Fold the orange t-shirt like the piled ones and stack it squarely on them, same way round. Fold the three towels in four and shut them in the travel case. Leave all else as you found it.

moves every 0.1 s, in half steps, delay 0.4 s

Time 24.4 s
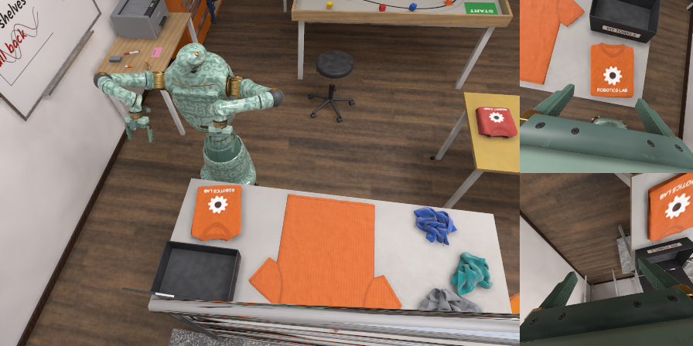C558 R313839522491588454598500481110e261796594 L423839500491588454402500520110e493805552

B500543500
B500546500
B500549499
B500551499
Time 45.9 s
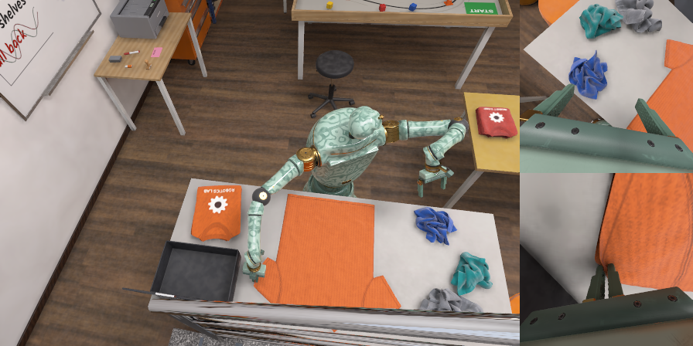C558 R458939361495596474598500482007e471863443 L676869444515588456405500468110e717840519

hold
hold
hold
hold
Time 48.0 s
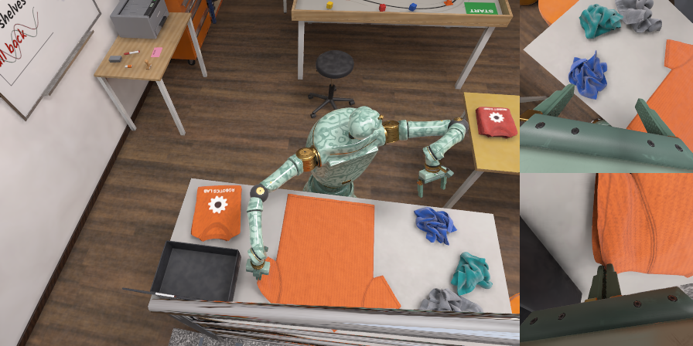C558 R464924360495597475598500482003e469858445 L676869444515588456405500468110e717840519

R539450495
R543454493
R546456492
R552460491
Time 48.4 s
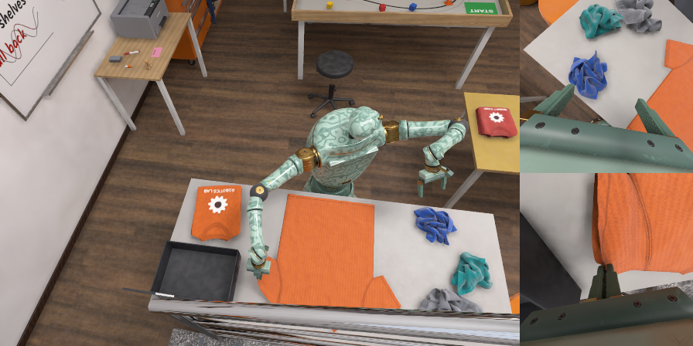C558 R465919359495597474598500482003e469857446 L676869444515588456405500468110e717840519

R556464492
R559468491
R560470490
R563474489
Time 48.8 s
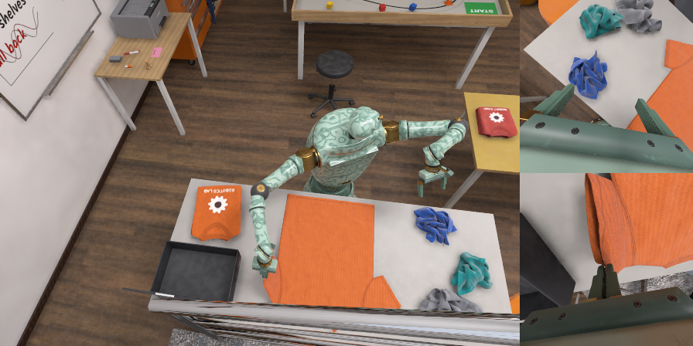C558 R474909358495597474598500482003e471853444 L676869444515588456405500468110e717840519

R566478489
R567484490e532478478
R567488490
R568490488
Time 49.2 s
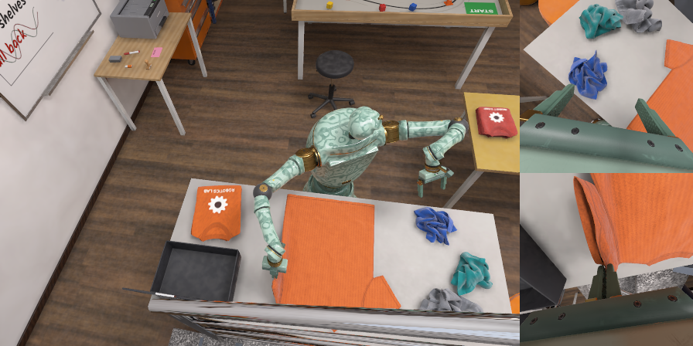C558 R486902356495597475598501482003e474849441 L676869444515588456405500468110e717840519

R571494488
R571500488
R568504488
R567508490
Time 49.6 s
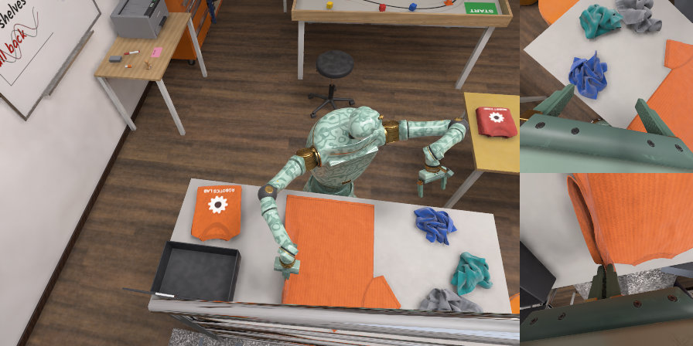C558 R500899353494597475598501482003e481845436 L676869444515588456405500468110e717840519

R567512490
R566518489
R563520489
R560524490e545502480
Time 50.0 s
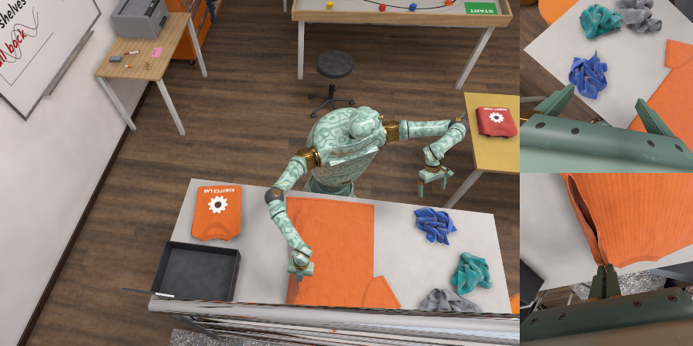C558 R515899350495597475598501482003e489843431 L676869444515588456405500468110e717840519

R559528491
R557532490
R554534491
R549538492
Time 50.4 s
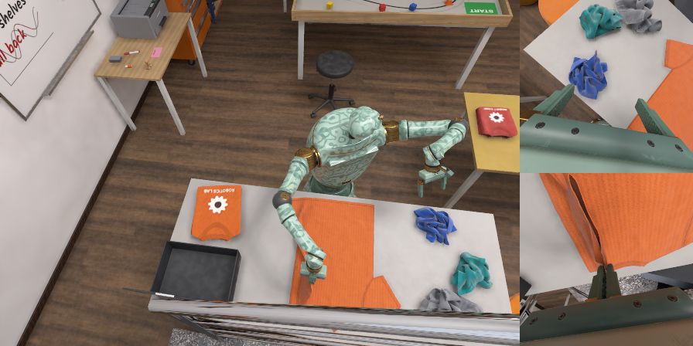C558 R529902348494597475598501482003e498844426 L676869444515588456405500468110e717840519

R546542492
R543544493
R538544494
R524530497
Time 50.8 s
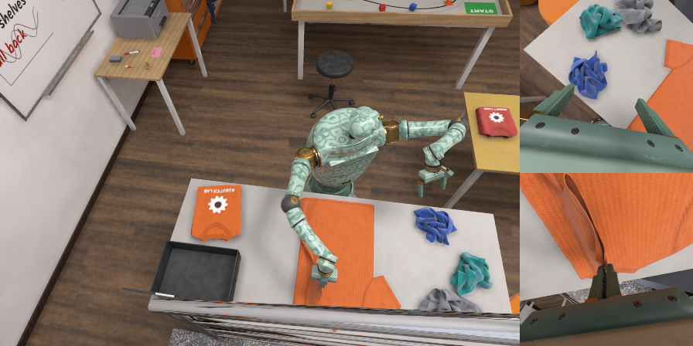C558 R541909346494597475598501482003e508846422 L676869444515588456405500468110e717840519

hold
hold
hold
hold
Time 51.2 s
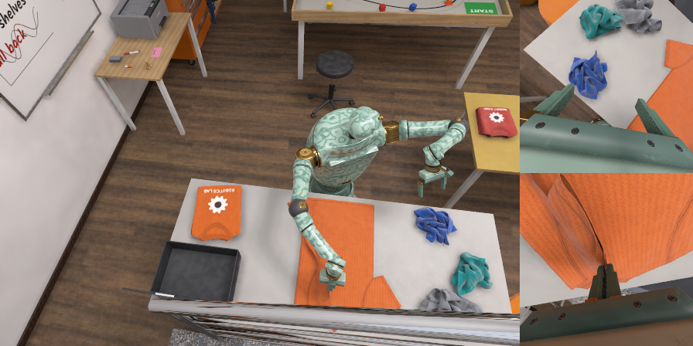C558 R550919344494597475598501482003e516852419 L676869444515588456405500468110e717840519

hold
R499498502
R499496502
hold
R499498502
hold
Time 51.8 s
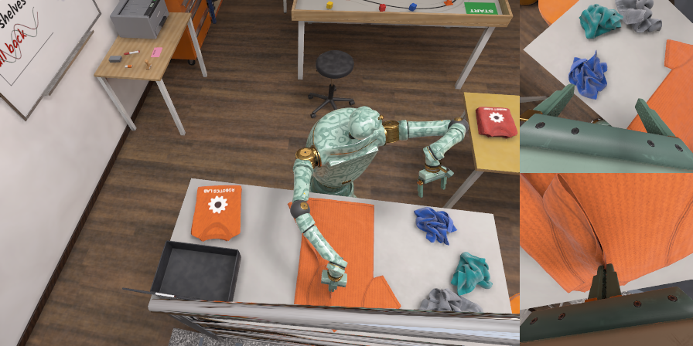C558 R551920344495597475598501482003e517853419 L676869444515588456405500468110e717840519

hold
R508528498
R517556497
R517566497
R511552498e521522497
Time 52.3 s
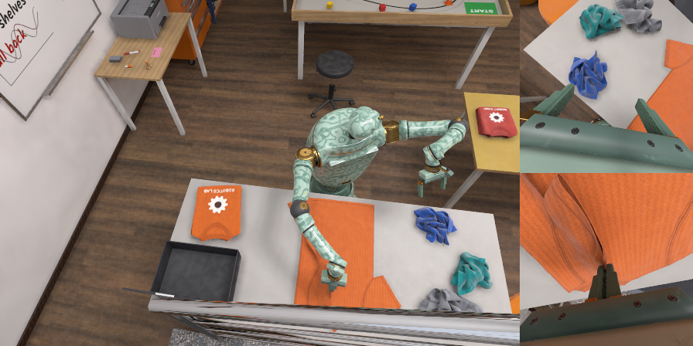C558 R551920344495597475598501482003e517852419 L676869444515588456405500468110e717840519

R504534501e514514497
R502520501
R501516503
R499514502
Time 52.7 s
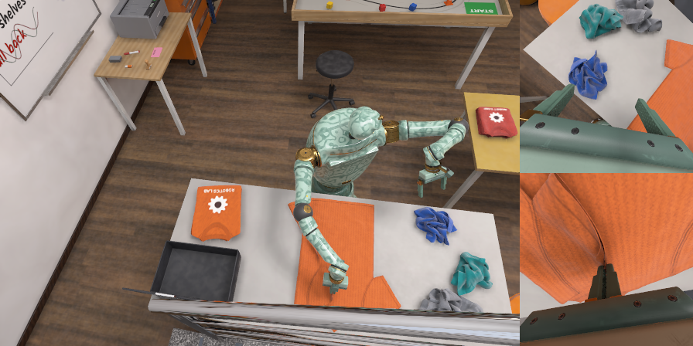C558 R554931343494597475598501482003e521858418 L676869444515589456405500468110e717840519

hold
hold
hold
R503498499500500500511
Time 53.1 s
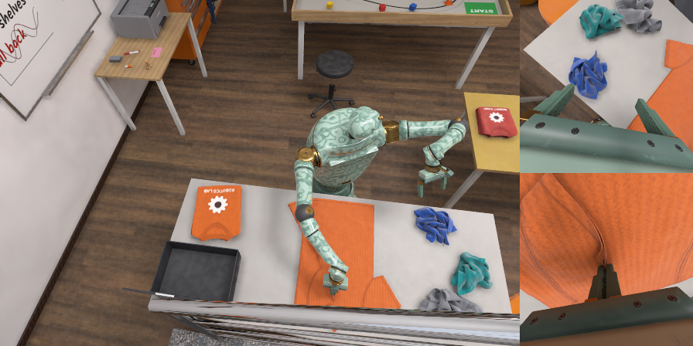C558 R554936343495597475598501482003e523861417 L676869444515588456405500468110e717840519

R506498499500500500527
R507496500
R507494500
R507494500
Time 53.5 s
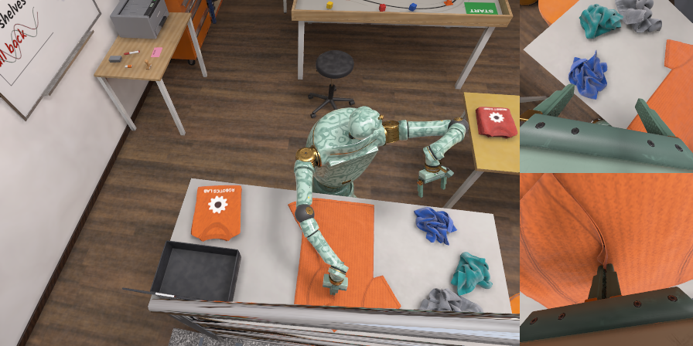C558 R554936343495597475598501482005e523861417 L676869444515588456405500468110e717840519

R510492499500500500510
R510484499
R512474501
R513470502
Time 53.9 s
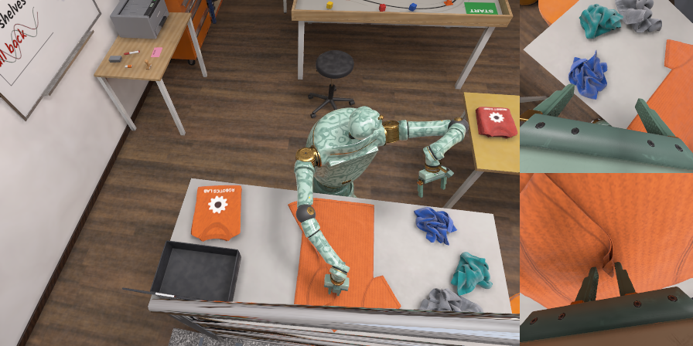C558 R556936343495597475598501482030e524861417 L676869444515588456405500468110e717840519

R512466503500500500510
R508454513
R502442526
R499434531
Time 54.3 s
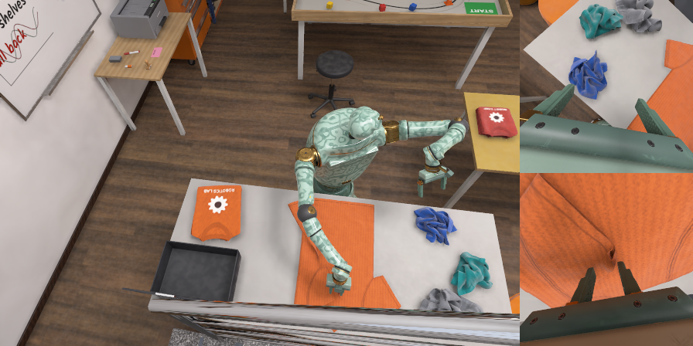C558 R558932343494597475598501482040e525860417 L676869444515588456405500468110e717840519

R498434535e465448513
R493436546498494499500e450444517
R485438558496490499500e436442524
R481440564496488499500
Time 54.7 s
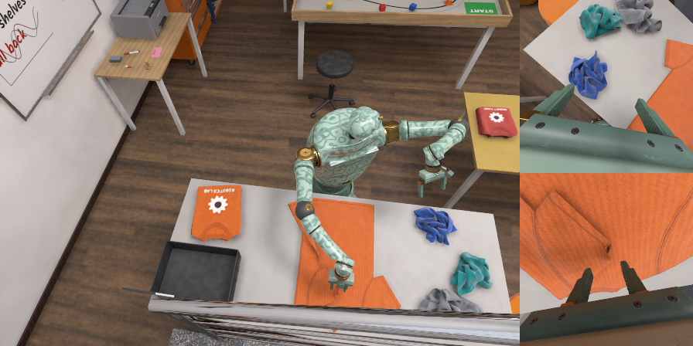C558 R559922346494597474598501482050e523854418 L676869444515588456405500468110e717840519

R480440566496488499500
R480440566494488501500
R480440566496488502500
R481440564496488502500
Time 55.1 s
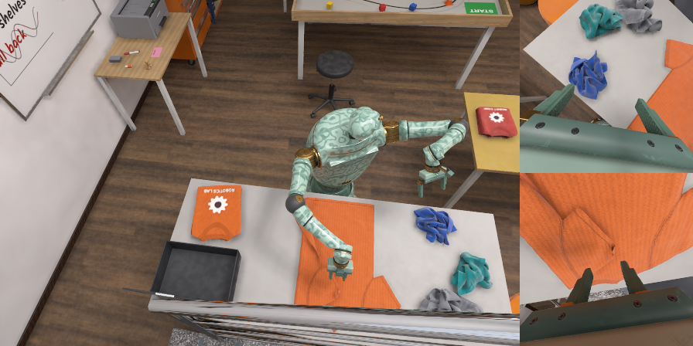C558 R558909356496596472599500486050e512842422 L676869444515589456405500468110e717840518

R483444561496490499500
R488466540497494501500
R494488516
hold
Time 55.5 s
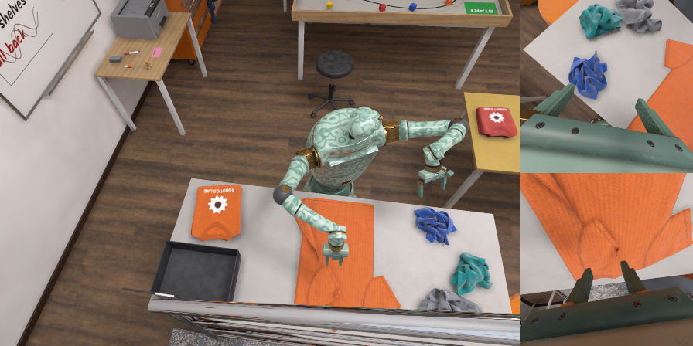C558 R554896370498595467600500495050e498834429 L676869444515589456405500468110e717840518

hold
hold
R499498502 B500500495
B500500487
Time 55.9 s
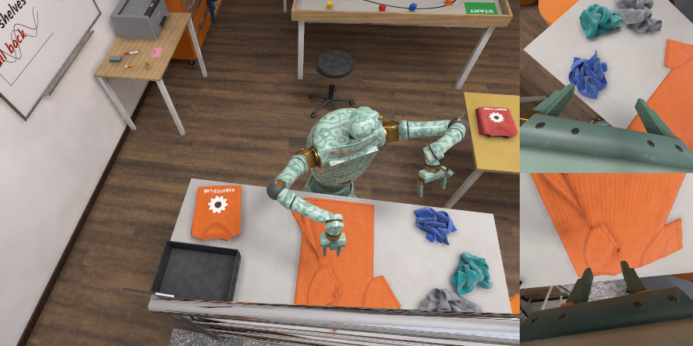C558 R552890376499594465600501499050e491831434 L676869444515588456405500468110e717840518

B500500477
B500500468
B500500458
B500499450
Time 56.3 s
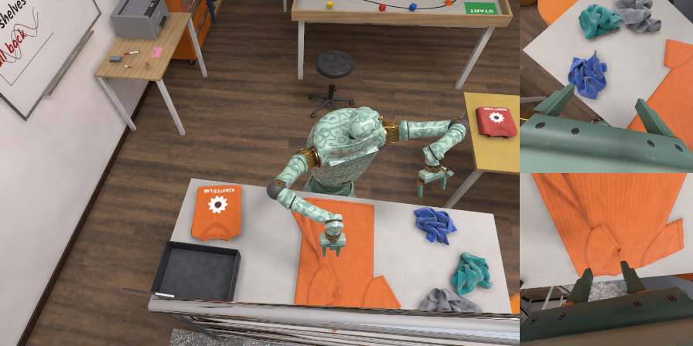C558 R550890377499594466600501498050e491831435 L675869443514588456405500469110e717840518

B501499443
B501500436
B500500430
B500499425
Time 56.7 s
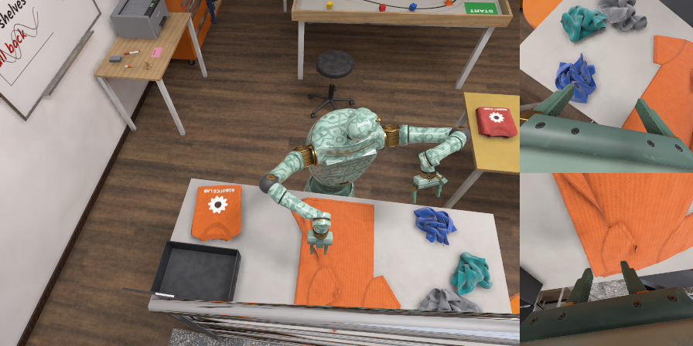C558 R534890380495594466599501488050e482831443 L665869434510588454402500479110e715840506

B500499421
B501499418
B501500417
B500500416
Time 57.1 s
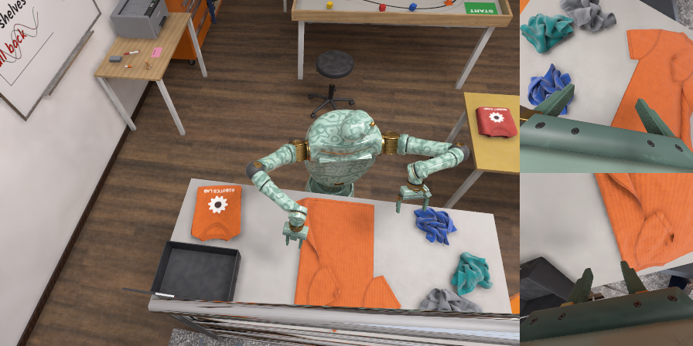C558 R504890391489594468595501469050e466831462 L643869419501589454400500498110e706840481

B500499417
B500499419
B501499422
B500500426
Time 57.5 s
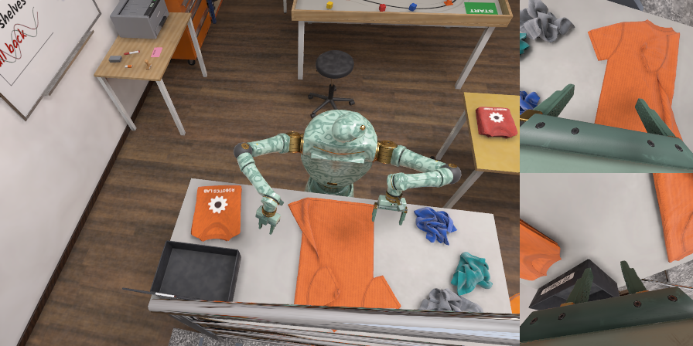C558 R471890413481594471585501447050e451831490 L612869406490589455402500522110e689840452

B500500432
B500500438
B501499445
B501499453
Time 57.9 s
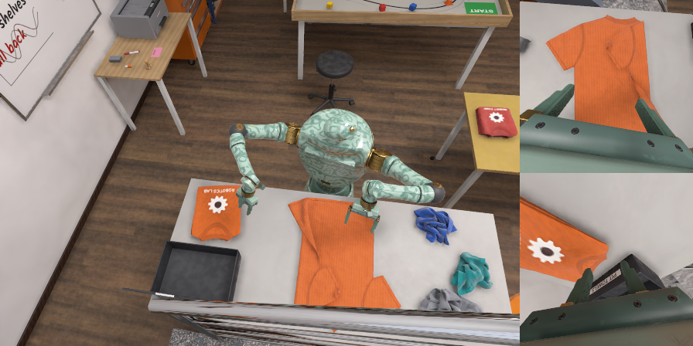C558 R444890442475594476570501429050e443831522 L580869402479589458410500544110e665840428

B500500461
B500500470
B500500480
B500500490
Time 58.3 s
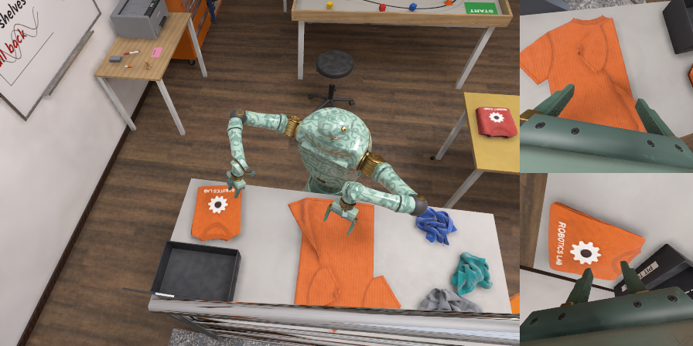C558 R429890467471594481557501418050e442831547 L556869404472589463420500559110e643840414

hold
hold
hold
hold
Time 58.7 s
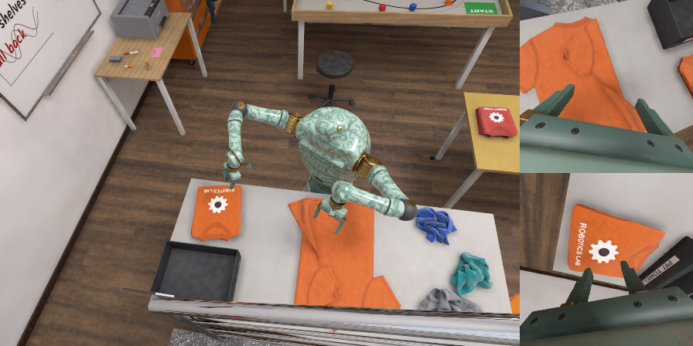C558 R424890479470594483550501413050e444831560 L545869406470588465425500566110e631840408

hold
hold
L501500503502500501500
L500502507506498502500
L499504512511498502500
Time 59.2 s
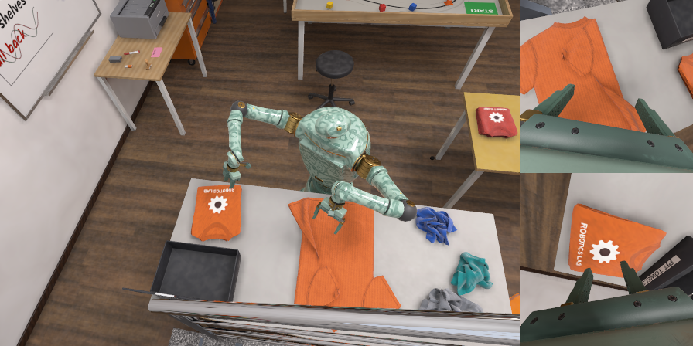C558 R424890479470594484550501413050e444831560 L545869406469588465425500566110e630840408

L500506514512498503500e508498503
L499508519517496504500e508498503
L498508525523496506500e508500503
L497508529527494506500e507508500
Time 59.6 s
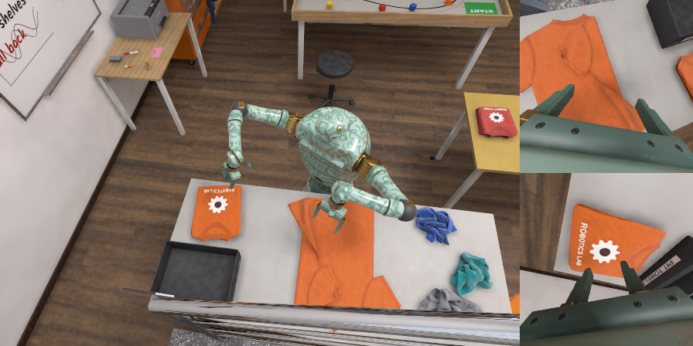C558 R424890479470594484550501413050e444831560 L545870407469589467424498565110e630841408

L497508534530492508500e511506502
L496506538535490509500e512504503
L495502543539490510500e514504504
L493498546544488510500e512506503
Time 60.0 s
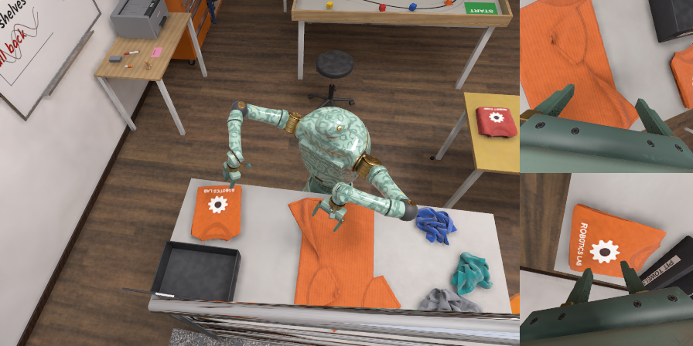C558 R424890479470594484550501413050e444831560 L545871411467592479423486562110e631841408

L489492548548484511500e515508503
L489484553553480511500e517508504
L488474554557478512500e517510504
L485464550562476512500e520508506
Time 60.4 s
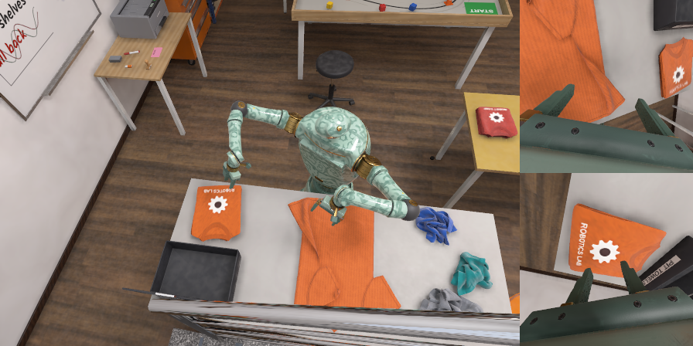C558 R424890479470594484550501413050e444831560 L544873419462592501420467550110e634842409

L483454547569474512500e522508507
L482442541574472511500e520512506
L480428530578468509500e518516505
L479418517581466509500e520516506
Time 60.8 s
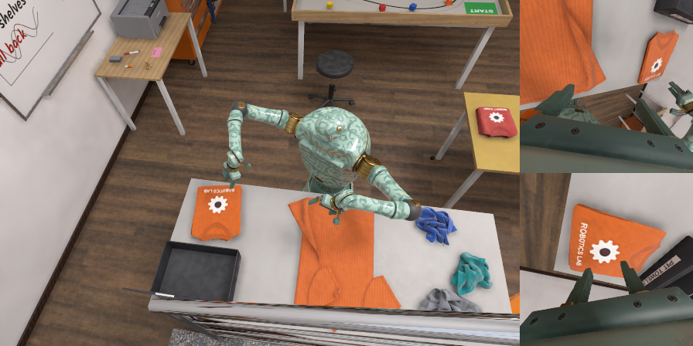C558 R424890479470594484550501413050e444831560 L541869430453583529418446520110e637843409

L479410503587464508500e519512508
L480402487592464506500e520510509
L485400466598464505500e520514509
L487400443601464503500e522516510
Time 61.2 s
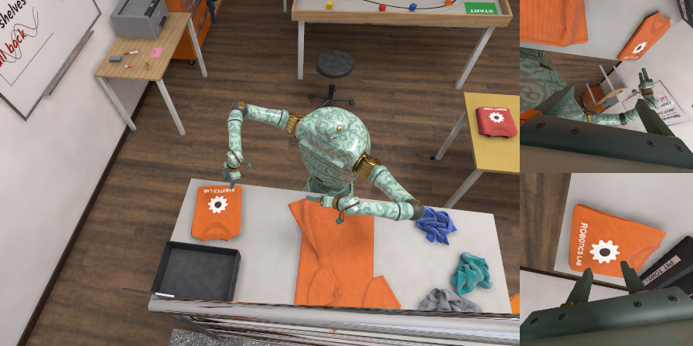C558 R424890479470594484550501413050e444831560 L537856438438556555423444471110e641845411

L493404421604464503500e524516511
L499414401610466502500e524518511
L506428384613468501500e519516511
L514446367614470502500e521516512
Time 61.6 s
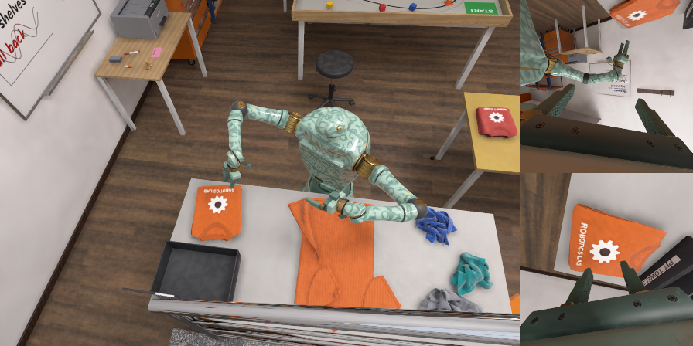C558 R424890479470594484550501413050e444831560 L533836434421514560438480424110e645848412

L524464357616472503500e523518513
L533488354619474503500e522518515
L541512354622476505500e520518516
L543536358624480506500
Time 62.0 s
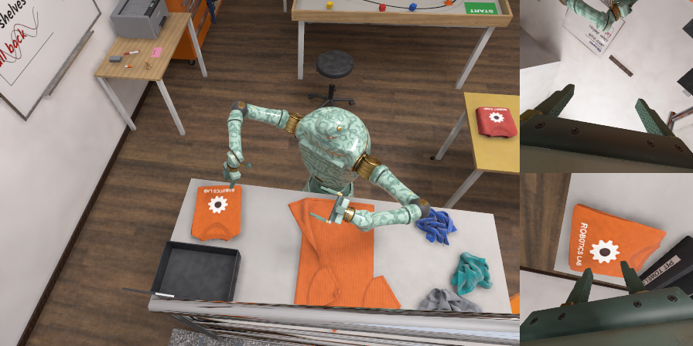C558 R424890479470594484550501413050e444831560 L532819412409476534458546421110e649851414

L540560368626482505500
L530578388629480502500
L513586420622482495500
L503580449607480492500
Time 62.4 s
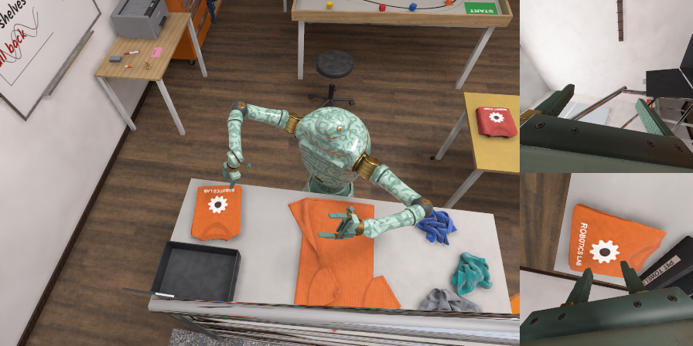C558 R424890479470594484550501413050e444831560 L539818381407464489467592479110e654854417

L503576471596476490500e486480493
L512576479589470490500e484478494
L524578485584466489500e487480494
L536582490580462489500
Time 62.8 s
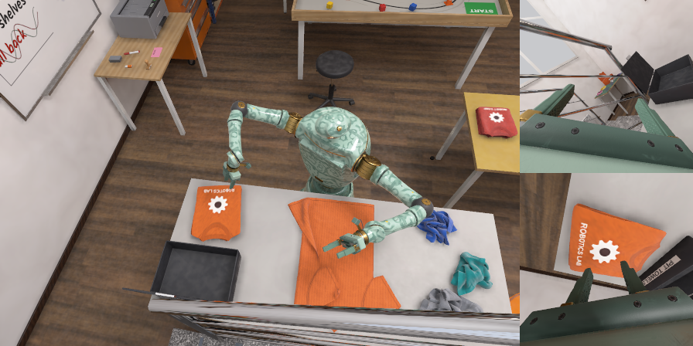C558 R424890479470594484550501413050e444831560 L543832361410487458466581548110e655856418

L544580499575460488500
L550578507569460486500
L554572512563458485500
L558564517554458484500
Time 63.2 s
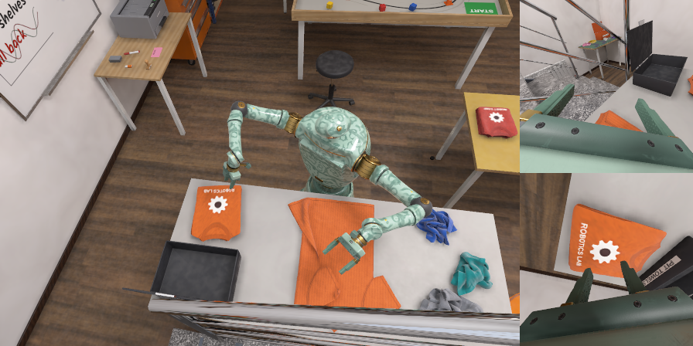C558 R424890479470594484550501413050e444831560 L546850355423532445455533583110e652852416

L558554522550460483500
L555544525543462483500
L555534525538464482500
L553528526532468481500
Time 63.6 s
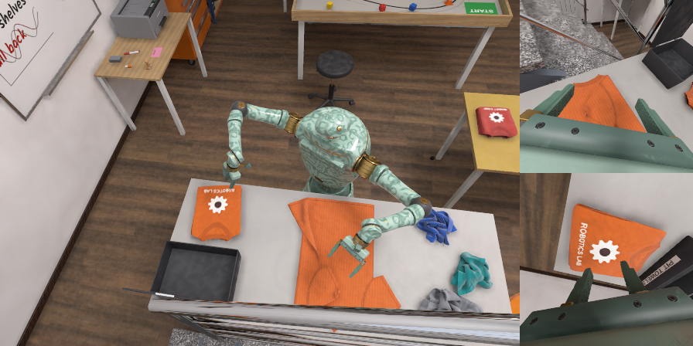C558 R424890479470594484550501413050e444831560 L556867356444565449432498573110e651850416

L549522523527470482500
L544518520523472484500
L541512518520476485500
L537508517514478486500e495500497
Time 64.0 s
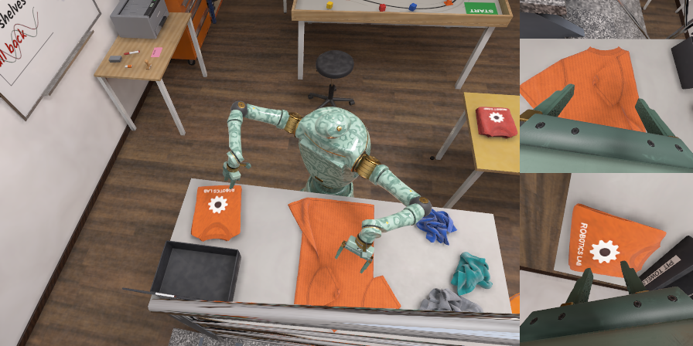C558 R424890479470594484550501413050e444831560 L568876361465585460414489550110e650849416

L532506514512482486500
L527504511509486489500
L522500510507488490500
L519500508506490492500
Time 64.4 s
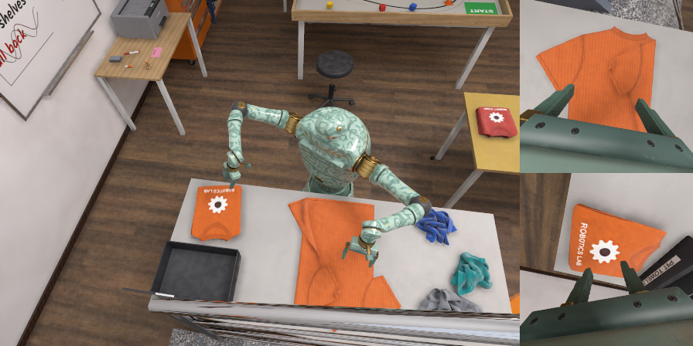C558 R424890479470594484550501413050e444831560 L577879365483593469405493531110e649847415

L513498506503492495500
L508500503
L503500502501498498500
hold
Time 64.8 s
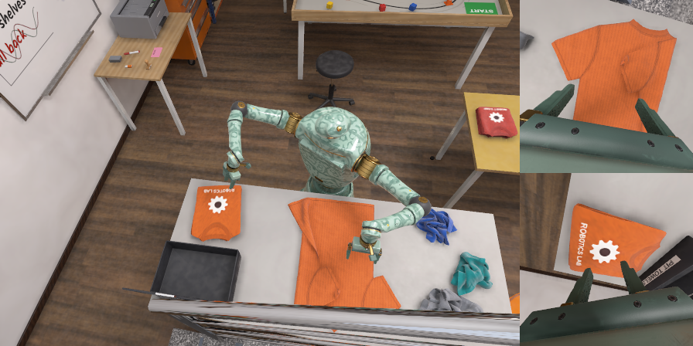C558 R424890479470594484550501413050e444831560 L583880368493596473402499520110e649847415

hold
L523512484500500500460
L545524465500500500460
L558532457500500500460
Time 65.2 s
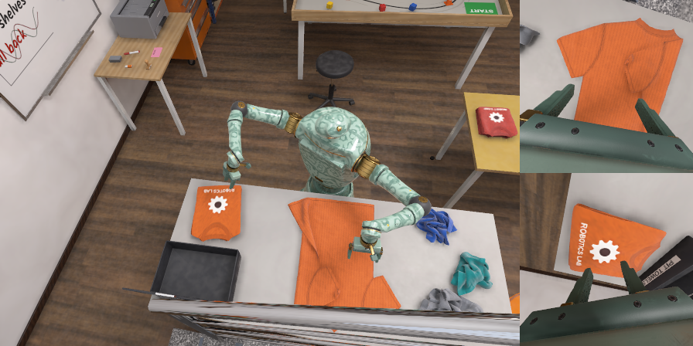C558 R424890479470594484550501413050e444831560 L584880368496597475402500517110e649846415

L556530456500500500473
L554528459
L554528459
L555530458
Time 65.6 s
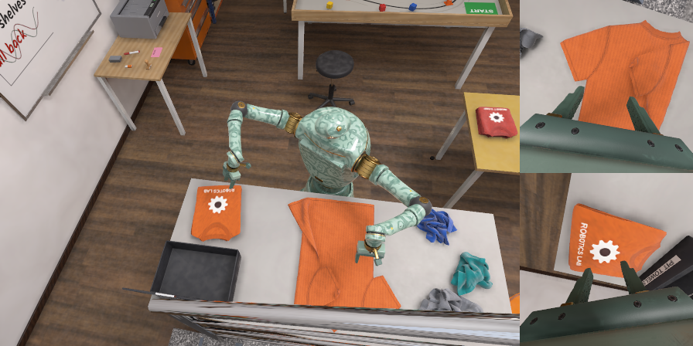C558 R424890479470594484550501413050e444831560 L590883363496597475402500517068e650849416

L555530458
L555530458
L555528458
L554528459
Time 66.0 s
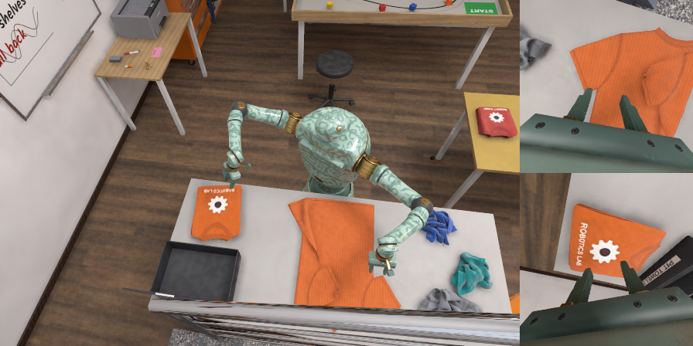C558 R424890479470594484550501413050e444831560 L601890354496597475402500518050e654854417

L554528459
L554528459500502500500
L551530460
L536542471
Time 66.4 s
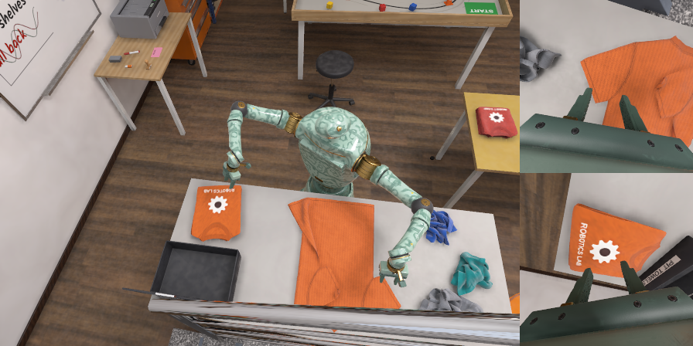C558 R424890479470594484550501413050e444831560 L613896344496597475402500518050e655856418

L521554483
L514560490
L513560492
L513560492
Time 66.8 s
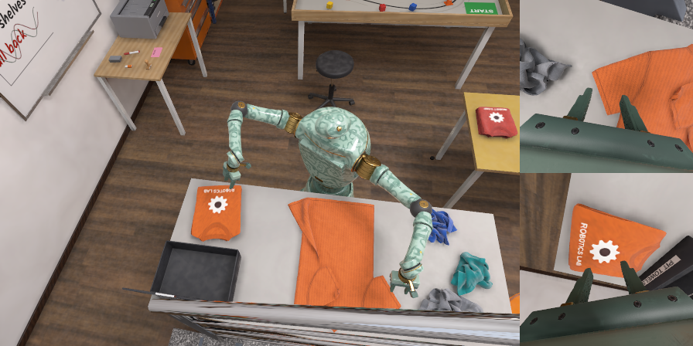C558 R424890479470594484550501413050e444831560 L623903336495597475402500518050e654857417

L513556492
L508536496
hold
hold
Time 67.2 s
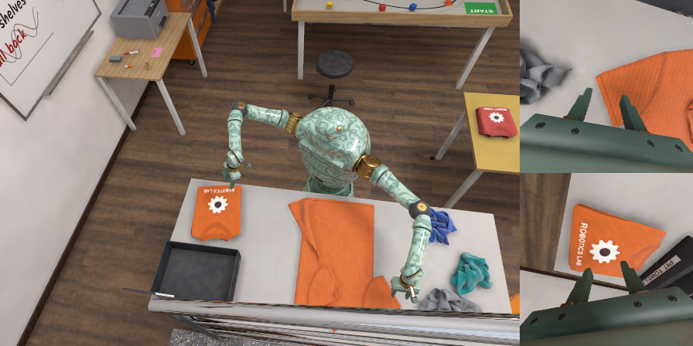C558 R424890479470594484550501413050e444831560 L627916333495597475402500518050e653859416

hold
hold
L501524491500500500492e487496491
L502548482
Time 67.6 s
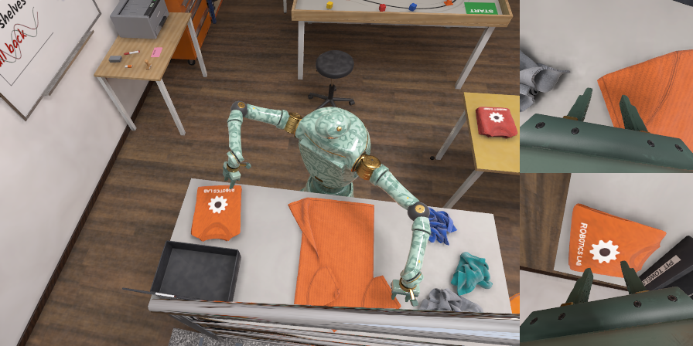C558 R424890479470594484550501413050e444831560 L628923332496597475402500518050e652861415

L503556478
L503556481
L502546489
L502534497
